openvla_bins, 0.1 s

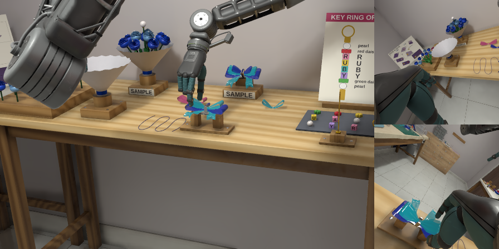R 24 -73 1529, 4 94 34, -45 32 -83, 25, tips 15 19 124, 15 75 125, 6 43 74, -10 40 66. L -259 -149 1274, 6 94 35, 37 30 -88, 96, tips 15 12 123, 21 -106 124, 4 -106 125, -13 -107 122. Base. Camera 1348, -6 -94 -34

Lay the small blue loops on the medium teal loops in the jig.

129 121 129 129 143 133 42 128 128 128 128 128 128 128 128 128 128 128 128 128 128 128 128 128 128 255 128 128 128 128 128 128 128 128 128 128 128 128 128 128 128
